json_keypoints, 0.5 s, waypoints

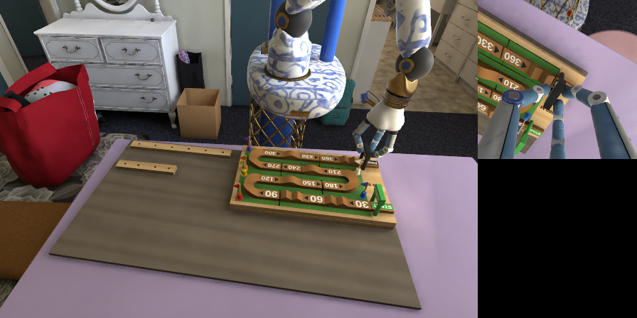R 357 225 93, 0 -10 -99, 8 99 -10, 20, tips 0 -22 147, 13 9 145, -13 9 145. Base. Camera 1018 -97 594, -76 -5 -65, -7 100 0
{"arm": {"points": [357.1, 237.4, 212.1, 355.6, 205.4, 94.8, 358.8, 244.7, 90.7], "thumb": [0.0, -21.8, 147.2], "index": [12.7, 9.4, 144.8], "middle": [-12.7, 9.4, 144.9]}, "base": [0.0, 0.0, 0.000]}

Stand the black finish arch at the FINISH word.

{"arm": {"points": [356.6, 237.0, 232.4, 354.6, 197.7, 115.8, 358.9, 251.6, 110.2], "thumb": [0.0, -27.9, 146.2], "index": [23.8, 13.9, 146.2], "middle": [-23.7, 14.0, 146.3]}, "base": [0.0, -0.1, 0.000]}
